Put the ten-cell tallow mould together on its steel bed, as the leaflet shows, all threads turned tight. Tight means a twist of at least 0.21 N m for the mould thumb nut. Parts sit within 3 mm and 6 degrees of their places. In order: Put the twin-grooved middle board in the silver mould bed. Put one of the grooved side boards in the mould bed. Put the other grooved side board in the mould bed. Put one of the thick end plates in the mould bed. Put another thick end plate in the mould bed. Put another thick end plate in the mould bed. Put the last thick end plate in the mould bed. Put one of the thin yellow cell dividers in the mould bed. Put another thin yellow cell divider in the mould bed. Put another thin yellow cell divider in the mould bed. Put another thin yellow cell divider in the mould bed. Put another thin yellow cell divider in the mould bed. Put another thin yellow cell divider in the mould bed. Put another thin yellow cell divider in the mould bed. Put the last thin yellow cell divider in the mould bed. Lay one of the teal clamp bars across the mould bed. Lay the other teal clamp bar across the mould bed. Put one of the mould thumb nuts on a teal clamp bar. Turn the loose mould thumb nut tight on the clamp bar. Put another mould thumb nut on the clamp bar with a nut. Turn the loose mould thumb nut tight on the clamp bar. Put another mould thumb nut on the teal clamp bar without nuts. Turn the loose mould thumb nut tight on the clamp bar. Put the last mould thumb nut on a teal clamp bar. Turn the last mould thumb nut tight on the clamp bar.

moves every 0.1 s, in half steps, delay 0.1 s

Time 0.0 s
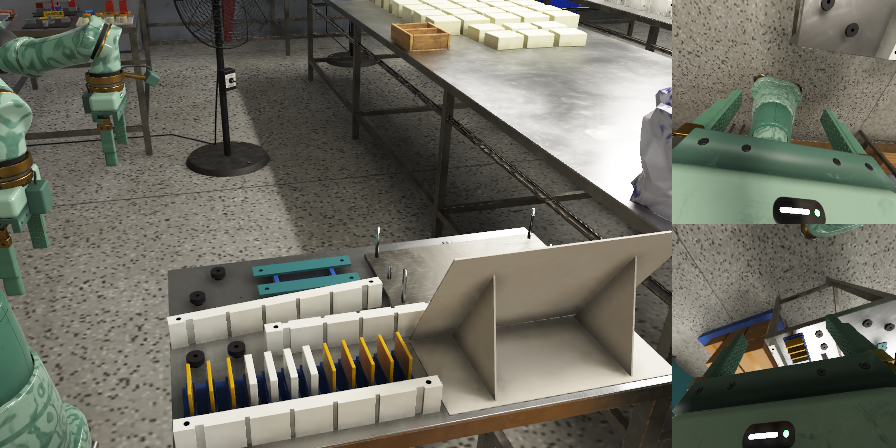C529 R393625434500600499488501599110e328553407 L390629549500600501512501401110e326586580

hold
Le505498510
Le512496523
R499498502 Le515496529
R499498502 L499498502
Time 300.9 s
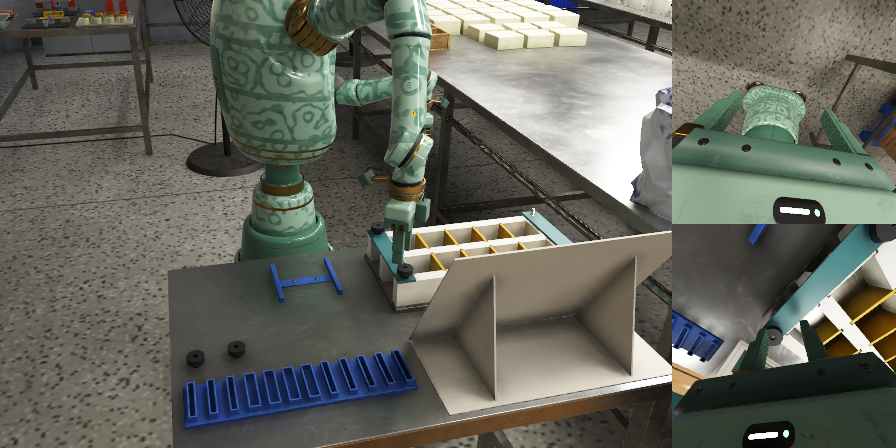C529 R530669515500600500535500594044e528552553 L561688699500600501523501403110e497649729

B501485500
B501476500
B501468501
B501463501
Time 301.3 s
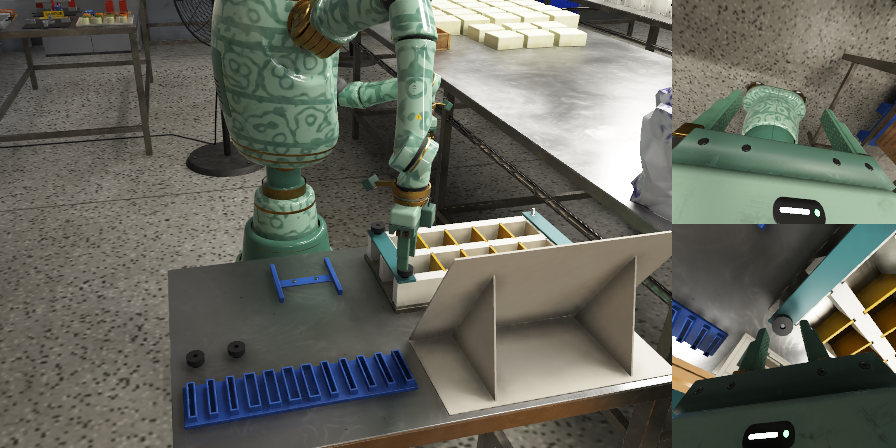C529 R532668507500600500535500594044e529552547 L563689691500600501523501403110e499649723

B501462500
B501464501
B501468501
B501476500
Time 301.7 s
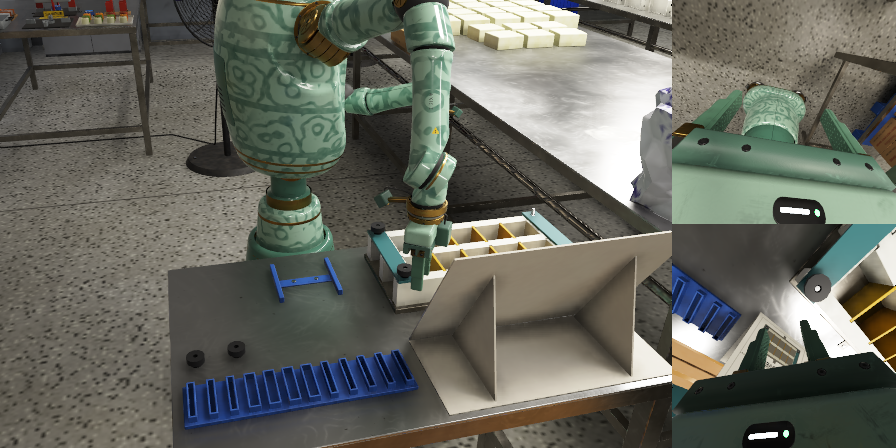C529 R537669492500600500535500594044e534552532 L567689676500600501524501403110e503649707

B501486500
hold
hold
hold
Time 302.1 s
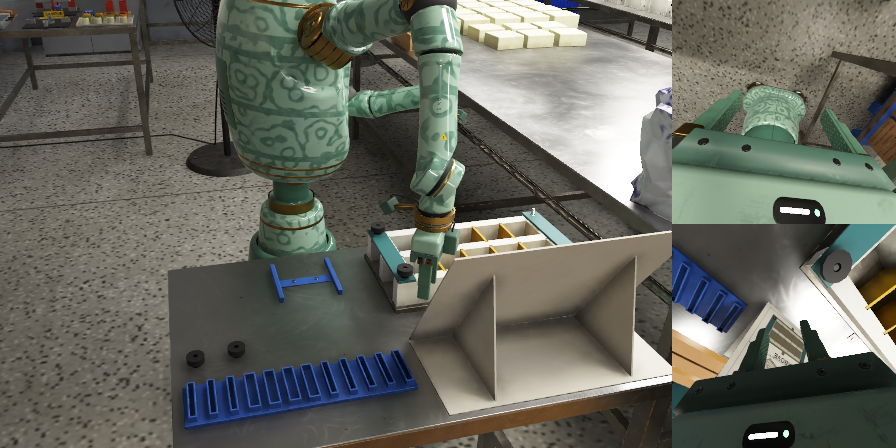C529 R539669487500600500535500594044e536552525 L569689671500600501524501403110e505649701

hold
hold
hold
hold
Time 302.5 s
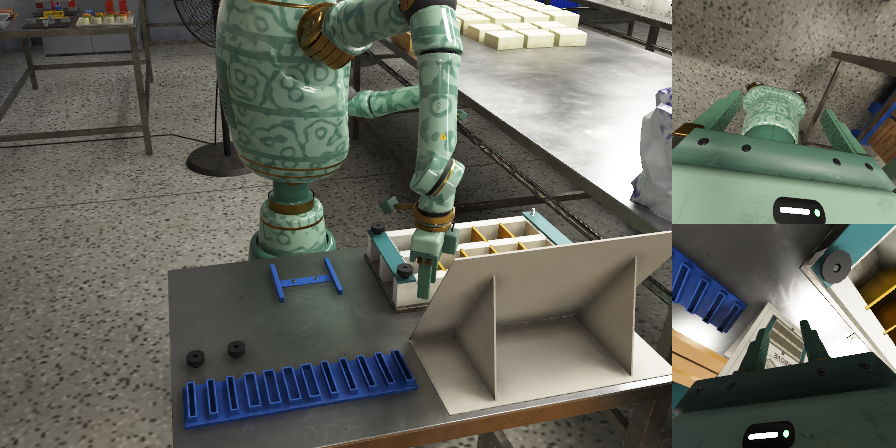C529 R539669487500600500535500594044e536552525 L569689671500600501524501403110e505649701

R474498496500486500500
R450500491500470500500
R427500488500454500500
R412500486500438500500
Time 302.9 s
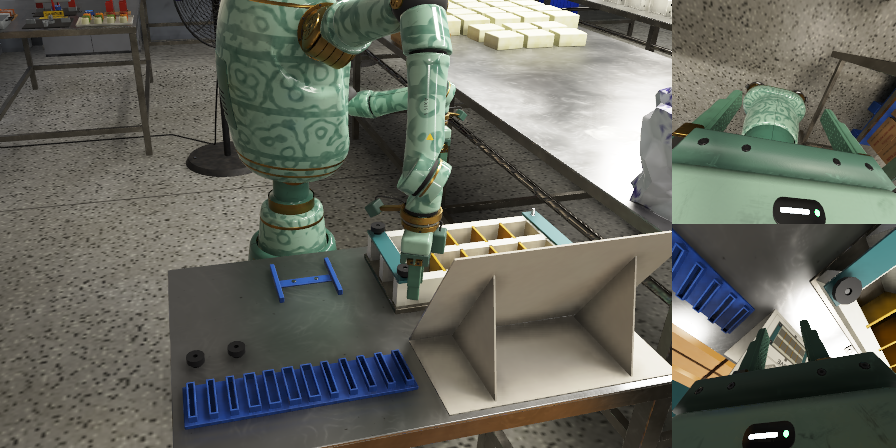C529 R531669486500600500520500598044e532552523 L569689671499600501524501403110e505649701

R413502489500432500500
R417502490500430500500
R421500488500430500500
R424498488500430500500
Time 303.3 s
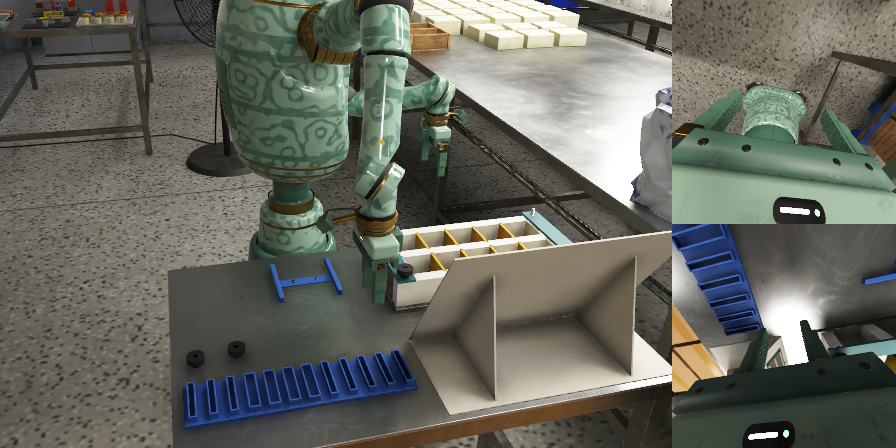C529 R512669483500600500468500595044e517550517 L569689671500600501524501403110e505649701

R427498488500430500500
R428500489500430500500
R428500489500430500500
R428498489499430502500
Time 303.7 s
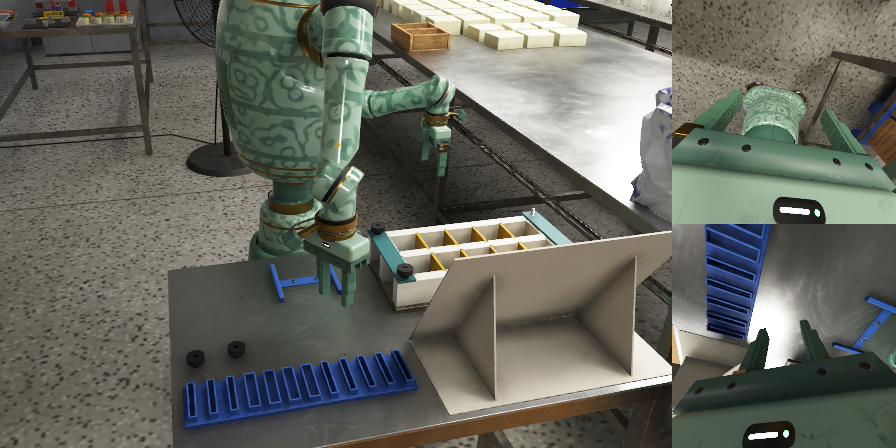C529 R496669480500600500424500565044e503551515 L569689671500600501524501403110e505649701

R428498489499430502500
R427498488500430500500
R422500486500430500500
R422500486498430499500
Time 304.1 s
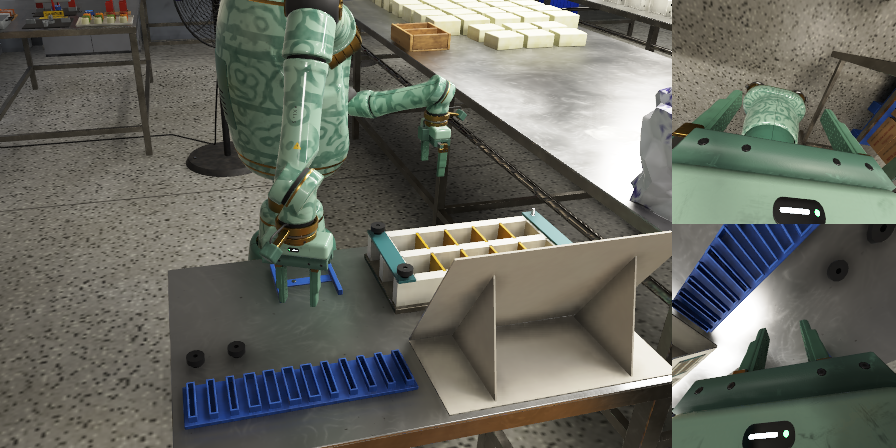C529 R479669477500600500401500516044e489552514 L569689671500600501524501403110e505649701

R434500488498430499500
R444500492499434502500
R454502492499446502500
R458508493500460500500
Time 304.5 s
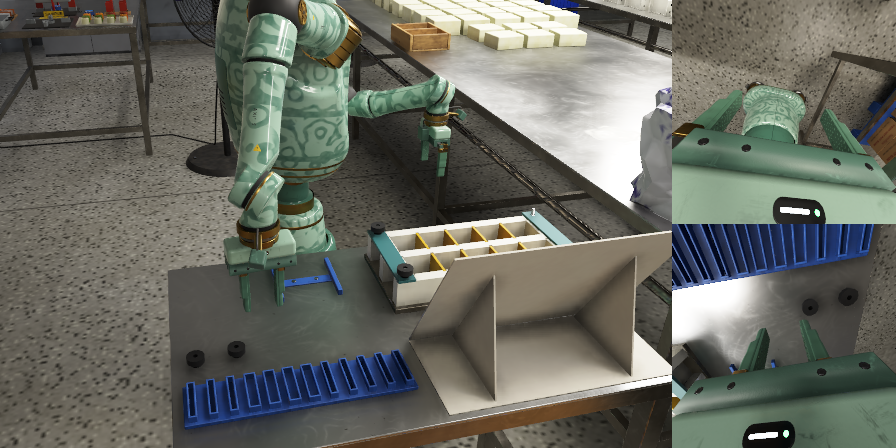C529 R465669475500600500406500465044e474555516 L569688671500600501524501403110e505649701

R457520492500478500500e448532511
R455534491e429550519
R464548493e429566521
R477554496e446568520
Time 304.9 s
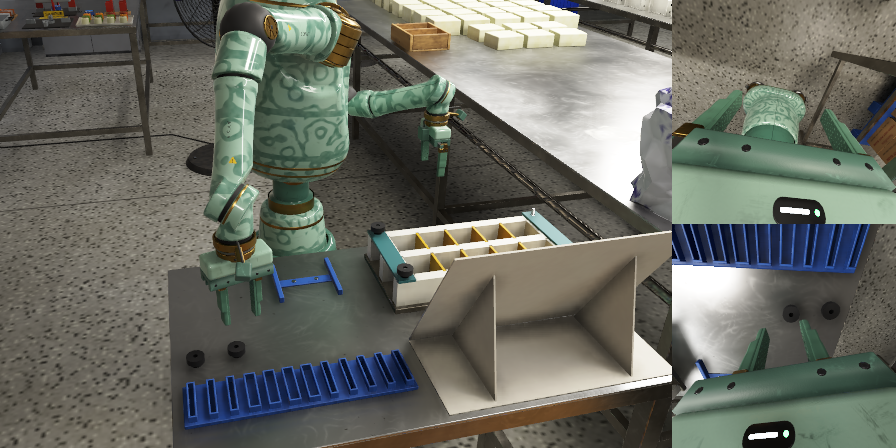C529 R456676473501600500412501452044e462563519 L569688671500600501524501403110e505649701

R491546498e468556512
R498532499e482538509
R500516500
hold
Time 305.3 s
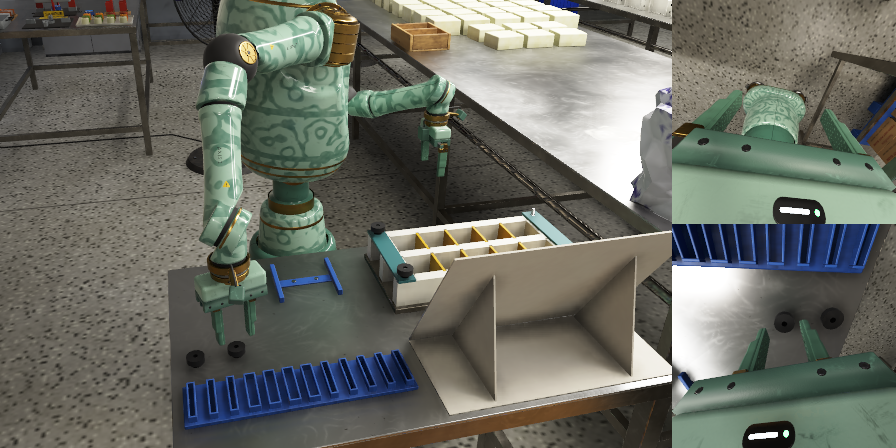C529 R454685473501600500412501452044e453576522 L569688671500600501524501403110e505649701

R500500500
hold
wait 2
R500516500e493520505
R500534500e488544508
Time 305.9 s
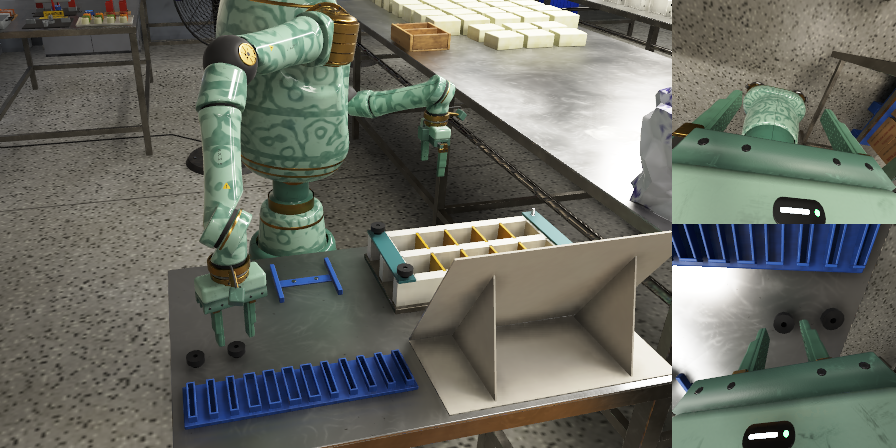C529 R454685473500600500412500453044e453577522 L569688671500600501524501403110e505649701

R500538500e489546509
R500530500e494536508
R500516500
R500504500499500502460
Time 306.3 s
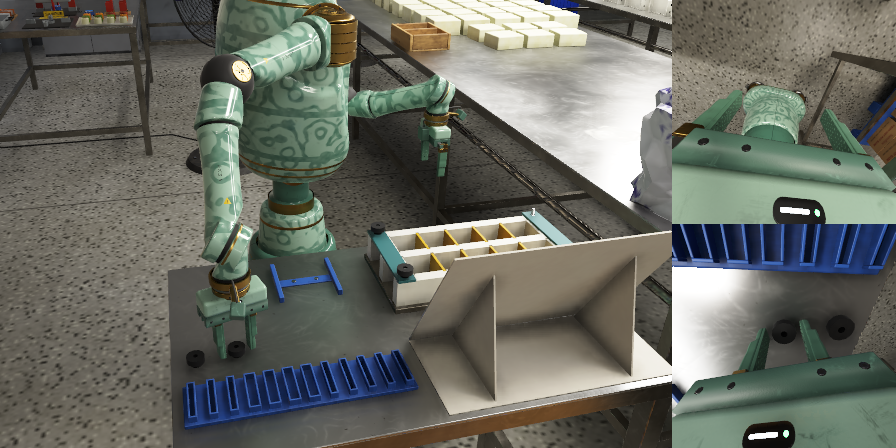C529 R454693473500600500412500453044e451586523 L569688671500600501524501403110e505649701

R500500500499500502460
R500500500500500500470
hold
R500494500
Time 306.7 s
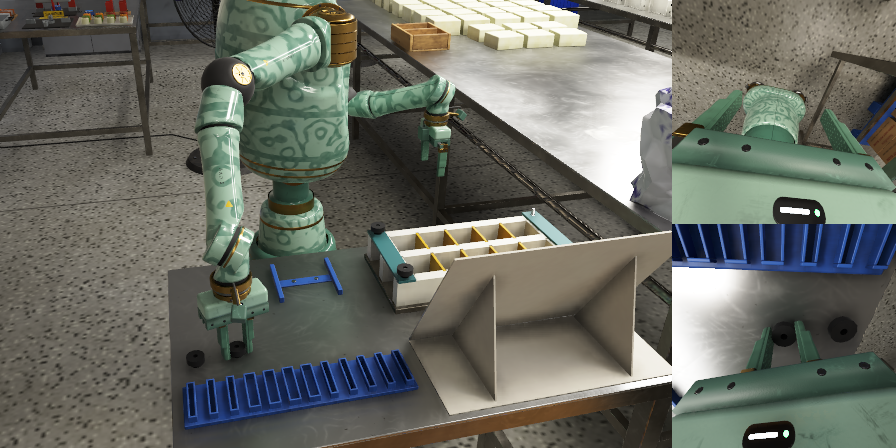C529 R454693473500600500412500453031e451587523 L569688671500600501524501403110e505649701

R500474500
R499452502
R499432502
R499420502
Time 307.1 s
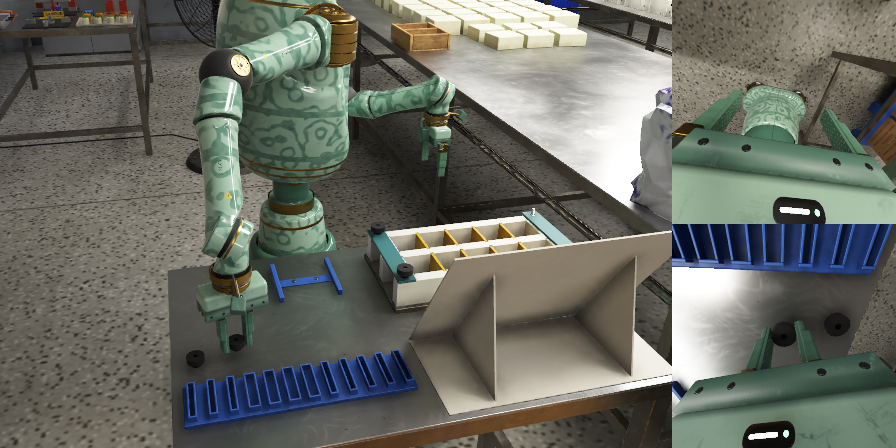C529 R454688473500600499412499453031e450581524 L569688671500600501524501403110e505649701

R503416503
R513420503501498498500
R540438508501488498500
R572462514501478498500e532448490
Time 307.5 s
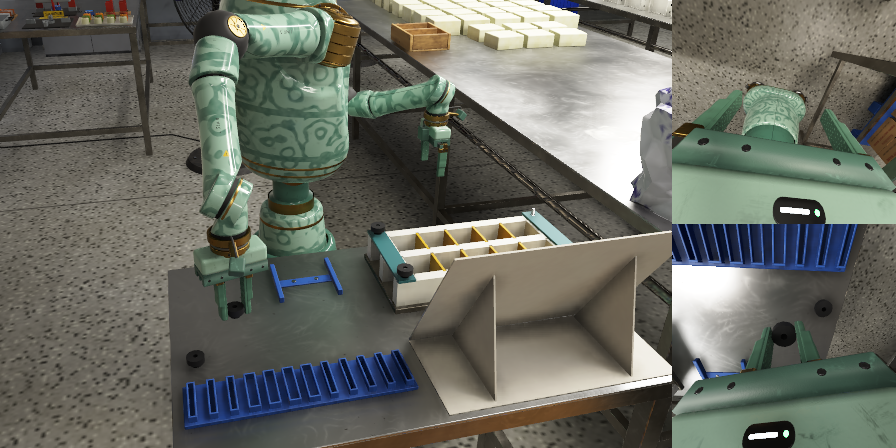C529 R455670473500600499412499452031e449566526 L569688671500600501524501403110e505649701

R599484516502468501500
R614496518502462501500
R618500519501458498500
R617498520501454498500
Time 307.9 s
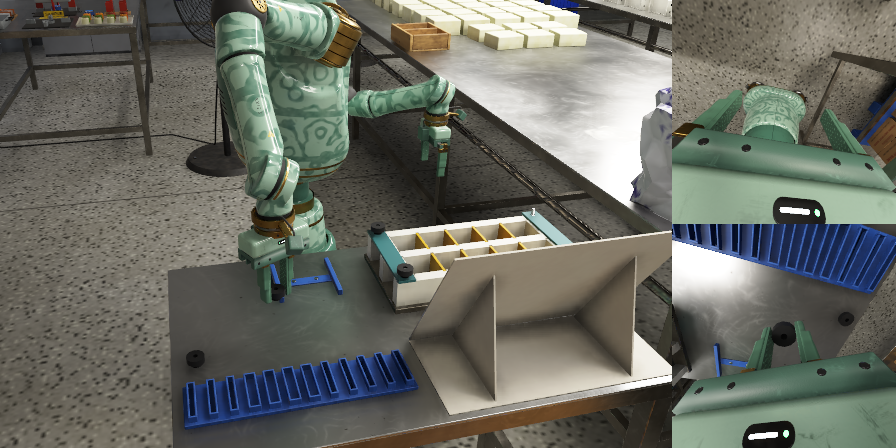C529 R475665476499600500426499433031e459556522 L569689671500600501524501403110e505649701

R619498520500450500500
R619500520500448500500e556502477
R618500522501446498500
R617500520501446498500
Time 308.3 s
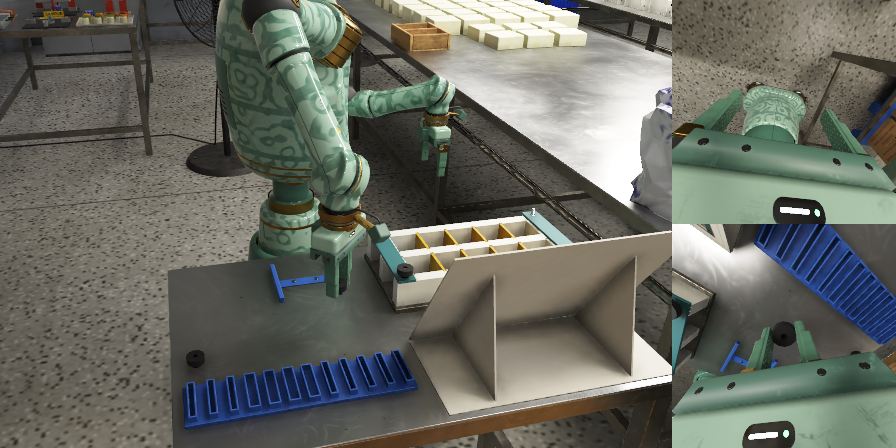C529 R502665481499600500456499410031e473555517 L569689671500600501524501403110e505649701

R616500525500444500500
R617500529498442499500
R616498533500440497500e554524486
R614498536501440498500e553530487
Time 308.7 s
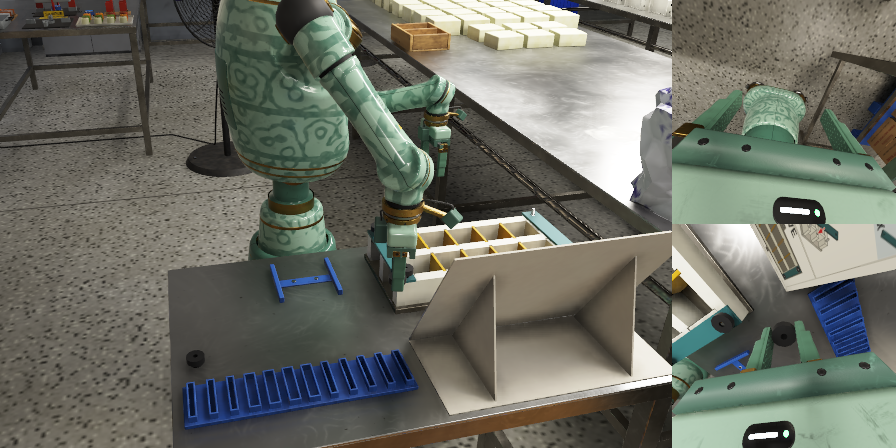C529 R528665486499600499498499400031e487557513 L569689671500600501524501403110e505649701

R611498539500440500500e559532490
R611500542500440500500e562534492
R610500546500440500500e560542494
R608500549500440500500
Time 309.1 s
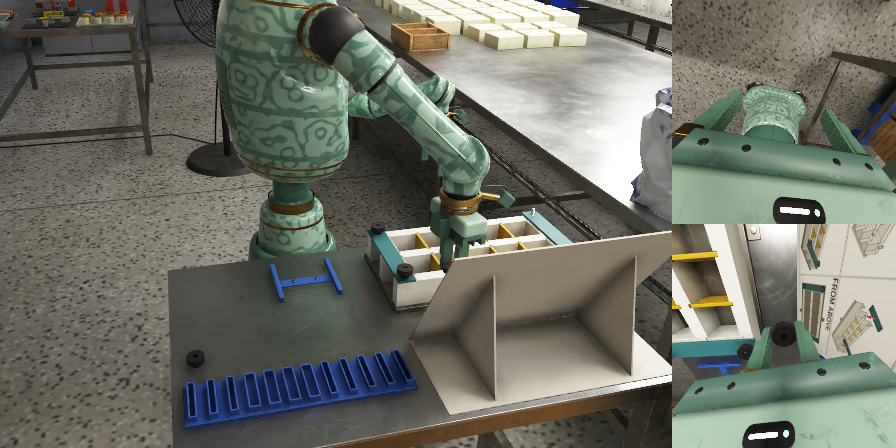C529 R554665495499600500544500410031e500564510 L569688671500600501524501403110e505649701

R608498552500442497500
R607498554500444497500
R605498555500446500500
R604500557500448500500
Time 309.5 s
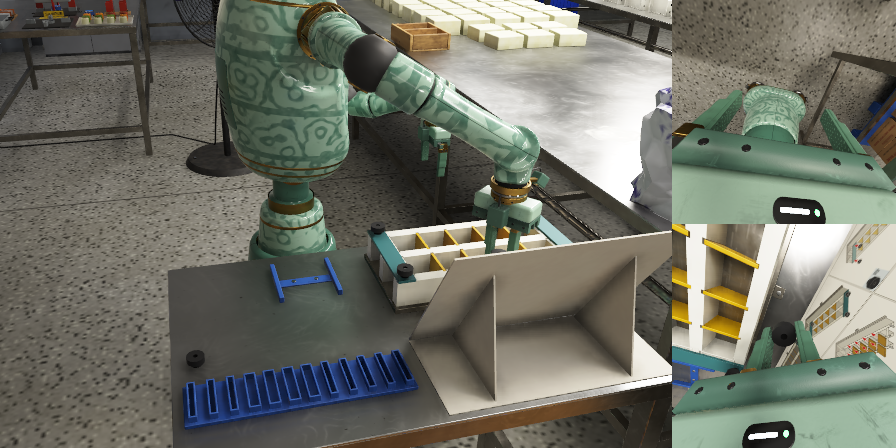C529 R578665506500600500579500439031e514576511 L569689671500600501524501403110e505649701

R607500557498452499500
R607498557498454499500
R604498557498458499500
R598498554498462499500
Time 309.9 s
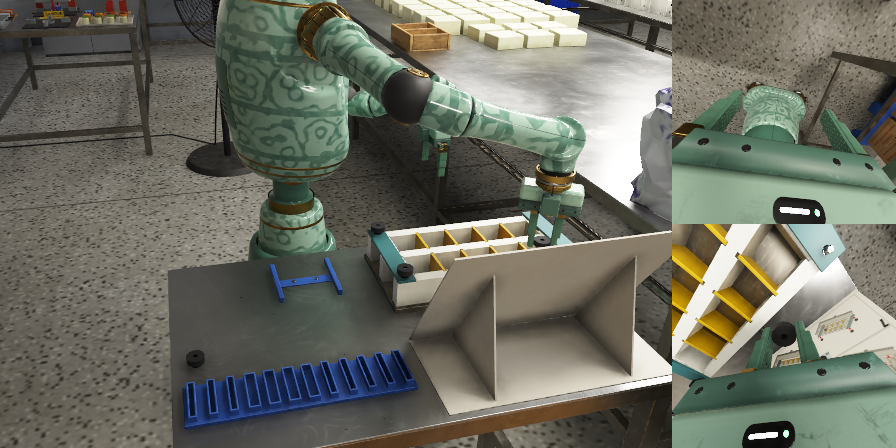C529 R601665519499600500596501473031e532592518 L569688671500600501524501403110e505649701

R583500544498470499500e577516560
R564504533500478497500
R537514518
R512524505498498499500
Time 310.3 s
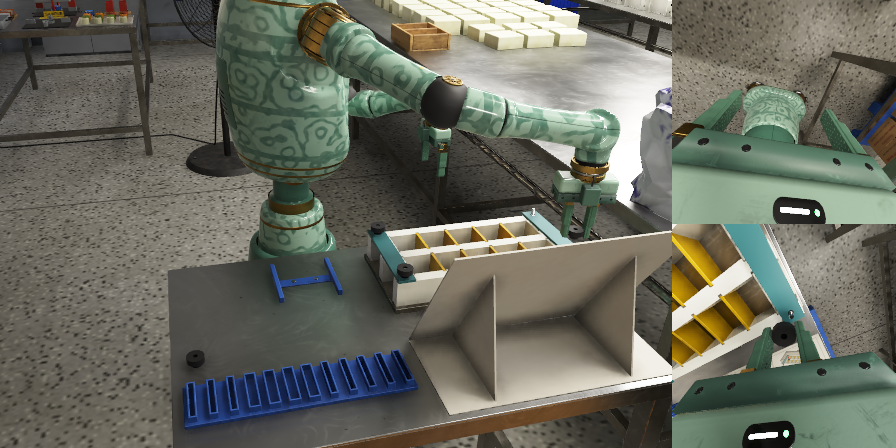C529 R620665529499600500600501496031e549597531 L569689671500600501524501403110e505649701

R501516498
hold
hold
hold
hold
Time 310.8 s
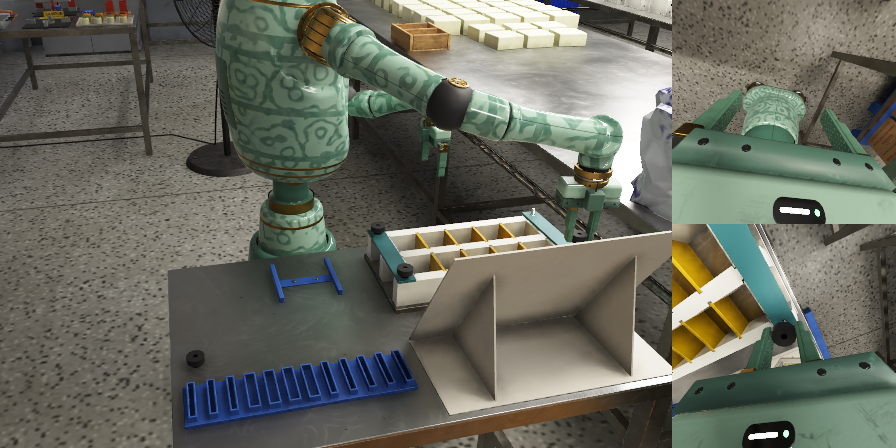C529 R621669530500600500600500497031e551599534 L569689671500600501524501403110e505649701

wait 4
R498500499
hold
hold
hold
R500500500
R500506500
R500508500
